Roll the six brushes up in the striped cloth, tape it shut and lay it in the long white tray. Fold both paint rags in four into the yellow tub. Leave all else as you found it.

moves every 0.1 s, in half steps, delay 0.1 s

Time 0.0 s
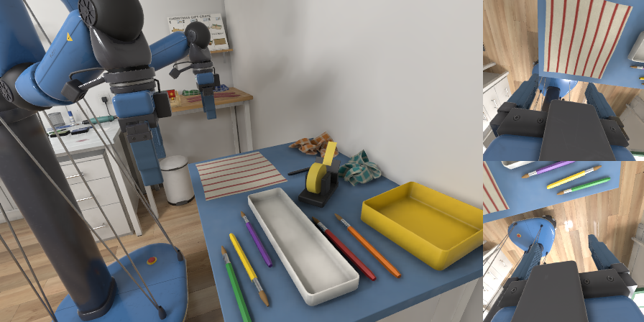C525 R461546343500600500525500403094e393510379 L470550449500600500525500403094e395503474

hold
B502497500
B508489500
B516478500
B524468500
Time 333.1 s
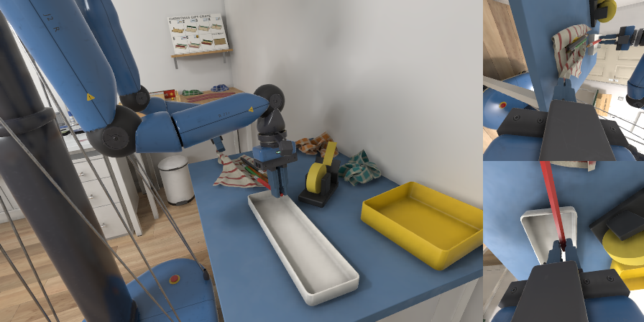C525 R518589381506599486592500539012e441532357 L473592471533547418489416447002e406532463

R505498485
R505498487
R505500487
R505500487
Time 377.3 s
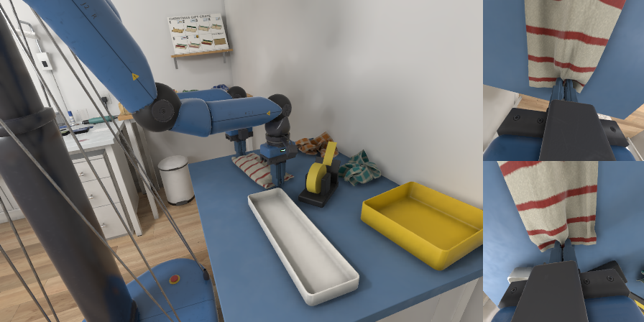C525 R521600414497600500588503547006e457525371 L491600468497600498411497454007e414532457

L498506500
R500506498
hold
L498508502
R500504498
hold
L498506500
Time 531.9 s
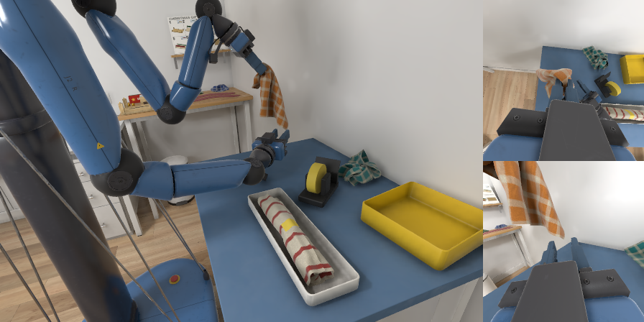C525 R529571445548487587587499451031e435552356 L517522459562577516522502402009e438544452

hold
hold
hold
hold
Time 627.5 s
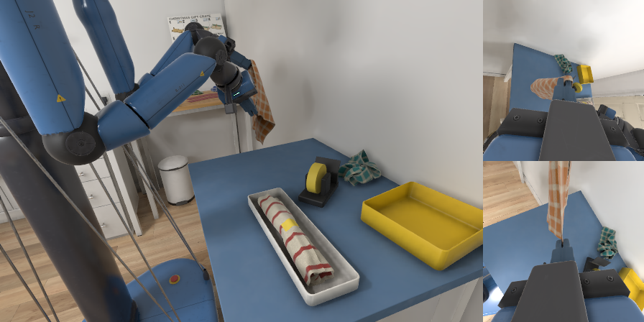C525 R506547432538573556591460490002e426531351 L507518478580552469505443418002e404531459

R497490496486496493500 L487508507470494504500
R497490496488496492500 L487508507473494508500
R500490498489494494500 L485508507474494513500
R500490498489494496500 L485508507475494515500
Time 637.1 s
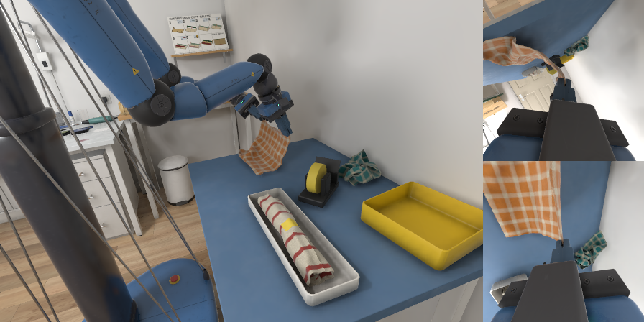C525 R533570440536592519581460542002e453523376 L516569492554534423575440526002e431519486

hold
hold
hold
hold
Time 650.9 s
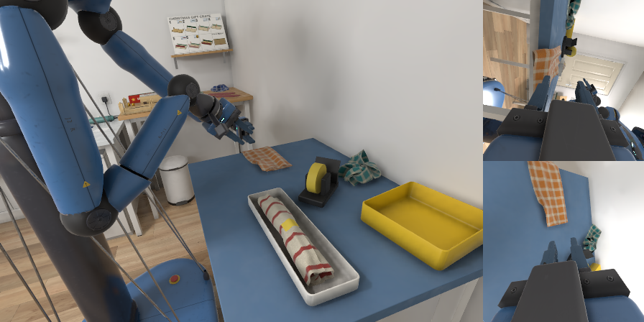C525 R499563422556570545569431522029e422567346 L504590499538507408503400493052e437545500

R500510500e500512500 L500510500e500512500
R500526500e500528500 L500526500e500526500
R500538500e500538498 L500538500e503534504
R500542500e498540498 L500542500e505534505
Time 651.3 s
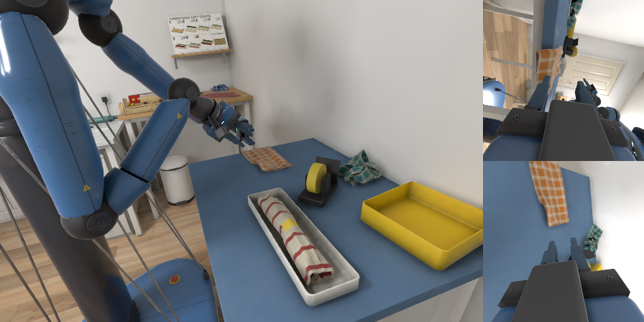C525 R499566421556570545569431522029e422569346 L504593499538507408503400493052e437548500

R500538500e500540500 L500538500e502538502
R500526500e503534504 L500526500e497538495
Re503518504 Le497522496
hold
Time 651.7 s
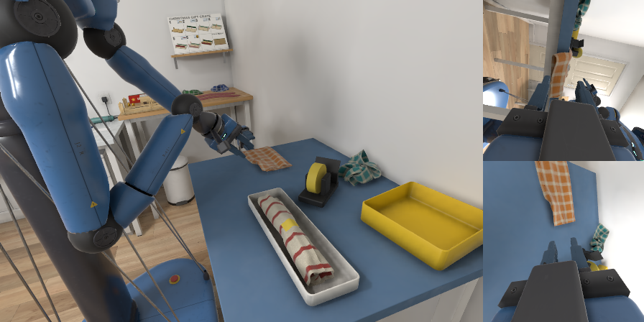C525 R499574422556570545569431522029e422578346 L504601499538507408503400493052e437556501

hold
hold
hold
L498506490498502500503
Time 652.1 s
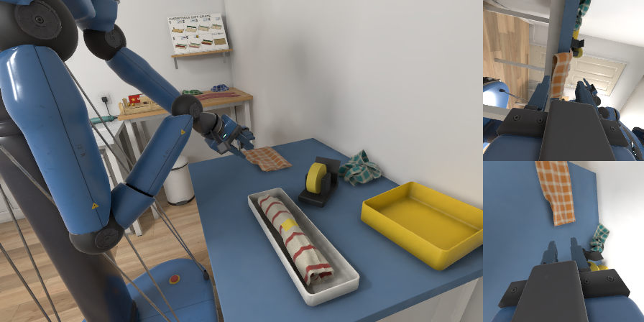C525 R499574422556570545569431522029e422578346 L504601499538507408503400493052e437556500

L496512480498506500504
L495510476498506498500
L497506476498506498500
L501504477
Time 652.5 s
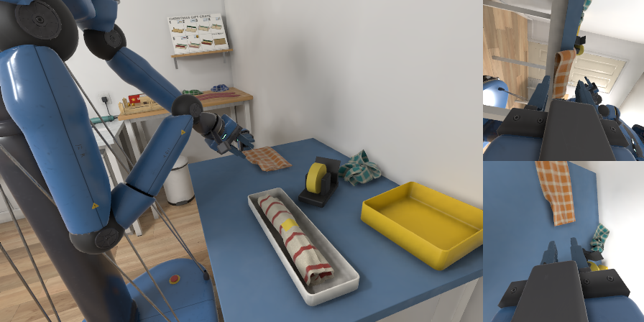C525 R499574422556570545569431522029e422578346 L503603495535506407502400495054e438556500

L505502476500502500500
L507500474
L507498476
L504500481
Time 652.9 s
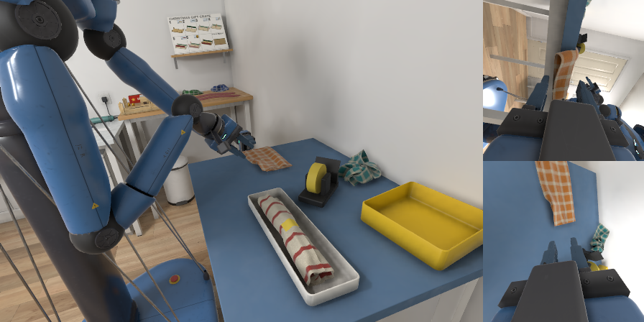C525 R499574422556570545569431522029e422578346 L504603490533505406502400495056e437559496

L503498485
L502494491
L502492498
L500490500
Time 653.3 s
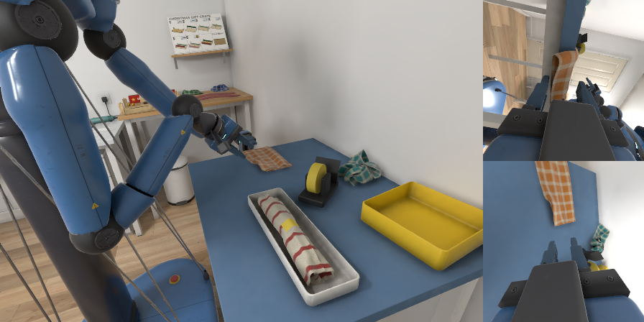C525 R499574422556570545569431522029e422578346 L505603487534505406502400495056e436561493

L498488502
L497486505
L497488507
L499488506
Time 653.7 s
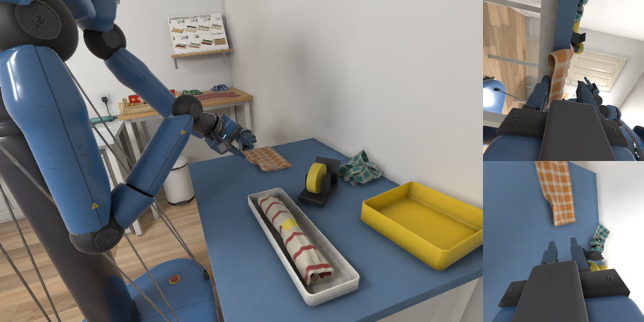C525 R499574422556570545569431522029e422578346 L505600488534505406502400495056e435563492

L499488506
L499490506
L499490504
L499492504
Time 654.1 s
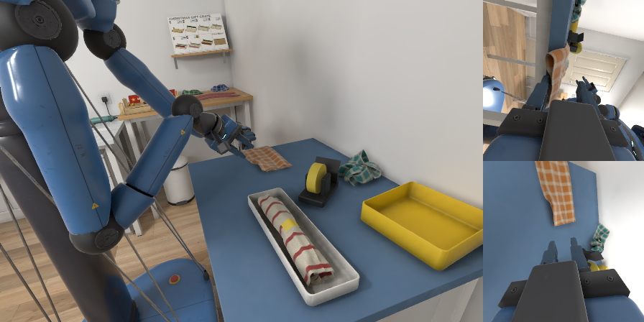C525 R499574422556570545569431522029e422578346 L504598489534505406502400495056e434563492

hold
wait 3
L500500498500500500488
L500500498500500500474
L501502496
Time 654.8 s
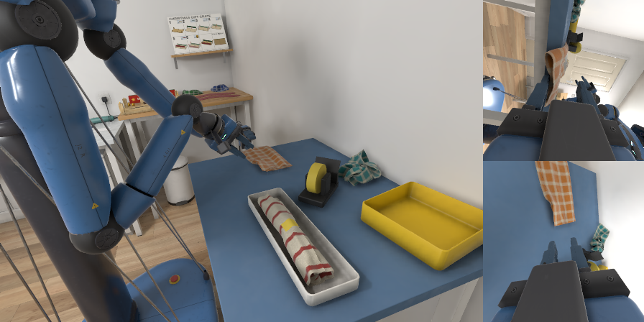C525 R499574422556570545569431522029e422578346 L504597490534505406502400495056e434563492

L501504496500500500460
hold
L502502498
L502500498500500500492
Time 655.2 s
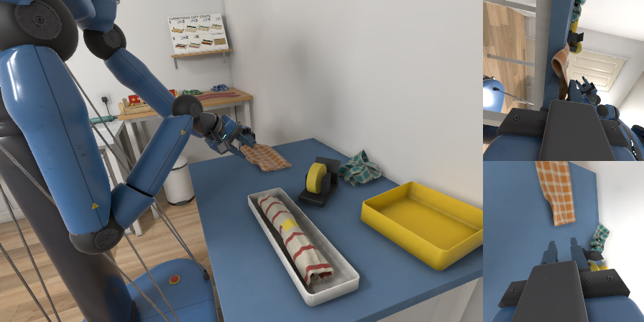C525 R499574422556570545569431522029e422578346 L504598489534505406502400495016e434563491

L500500498500500500492
L500500500500500500495
L500500500500500500495
L500498500500500500495
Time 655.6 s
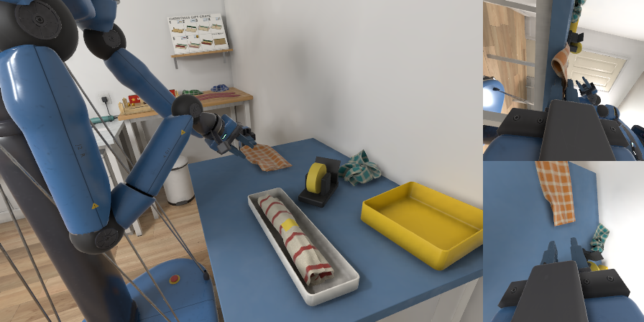C525 R499574422556570545569431522029e422578346 L505598489534505406502400495010e434563491

hold
hold
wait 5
L501492496504500501500
L502482491509498504500
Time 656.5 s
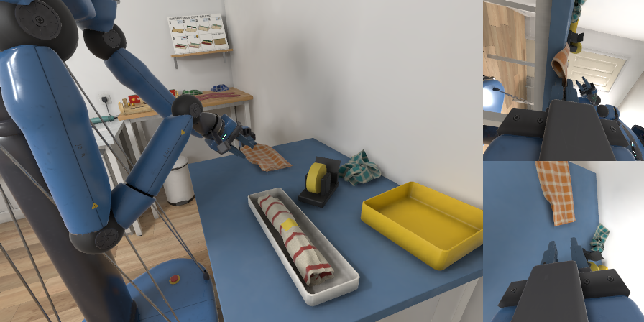C525 R499574422556570545569431522029e422578346 L505598489534505406502400495008e434563491

L503478487511498504500
L503476487511498504500
L506476489511498504500
L506476489511498504500
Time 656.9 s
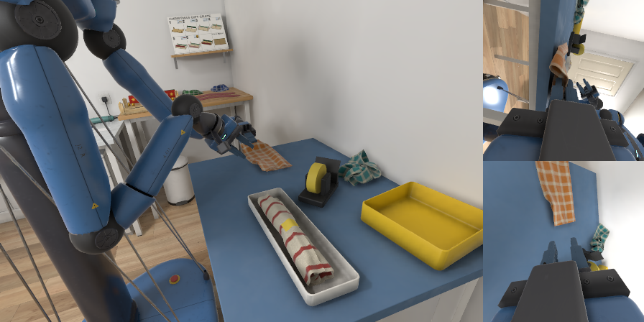C525 R499574422556570545569431522029e422578346 L506593486534514407505401487008e430567486

L504474489511498504500
L504474489511496504500
L506472489513496503500
L507472486513494505500
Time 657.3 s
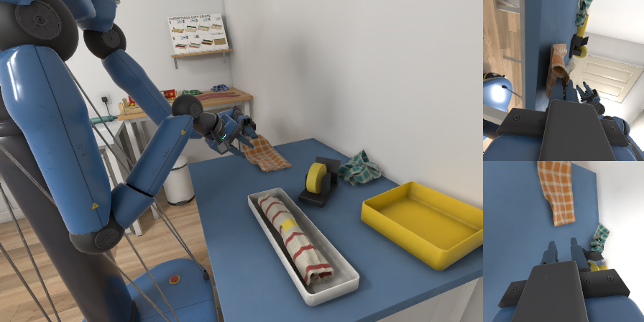C525 R499574422556570545569431522029e422578346 L507588484536524410509403478008e428569482

L507472486514494507500
L507470486516494507500
L507468486516494507500
L507468486514494507500
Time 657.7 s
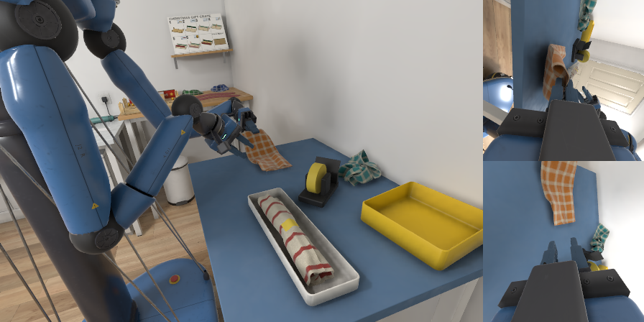C525 R499574422556570545569431522029e422578346 L508582481538536415515407468008e426571479

L507468486514494507500
L508468488516494507500
L507468493513492505500
L507466494513492505500
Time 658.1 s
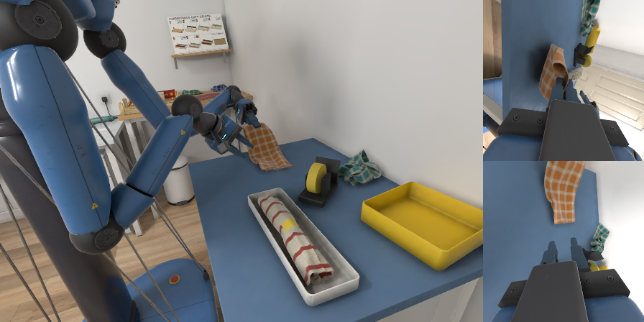C525 R499574422556570545569431522029e422578346 L510575478540548422522412458008e427571477

L507466496511490506500
L509466496509486506500
L510466498507486507500
L510466500507486507500
